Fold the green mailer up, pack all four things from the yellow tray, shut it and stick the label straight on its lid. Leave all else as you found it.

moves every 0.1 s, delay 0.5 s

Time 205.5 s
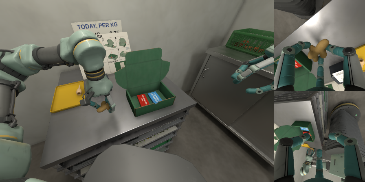C542 R593551320451587510480500402060t500462647i533519647m467519647e634517247 L469582320499600500406499465043t500527645i532483646m477492645e398536317 E511541

L566501529501488500500e568509511
L565501531501488500500e567504506
L559502536501490500500
L549503544501492499500
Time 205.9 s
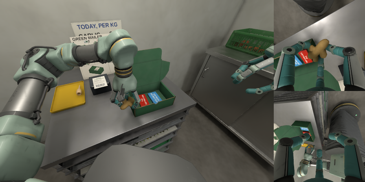C542 R593551320451587510480500402060t500462647i533519647m467519647e634517247 L492582326500600500412499453043t500527645i532483646m477492645e421538328 E511541

L537509548
L524518547501498499500
L514528537
L506537523
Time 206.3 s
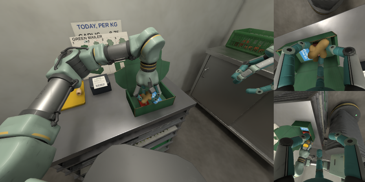C542 R592551320451587510480500402060t500462647i533519647m467519647e634517247 L513583336499600500419499441043t500527645i532483646m477492645e443541332 E511541

L501538511
L499533504
L498522500
L498512499
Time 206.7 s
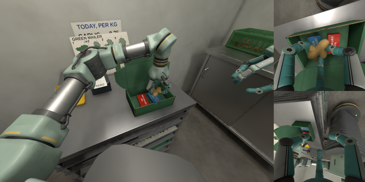C542 R592551320451587510480500402060t500462647i533519647m467519647e634517247 L526587350500600499422499437043t500527645i532483646m477492645e458541332 E511541

L499504499
hold
hold
hold
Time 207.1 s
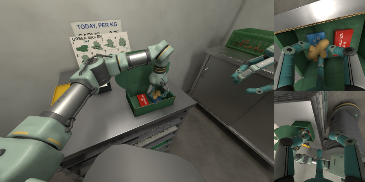C542 R592551320451587510480500402060t500462647i533519647m467519647e634517247 L527599355500600500422500437043t500527645i532483646m477492645e461548332 E511541

hold
hold
L497498499
hold
hold
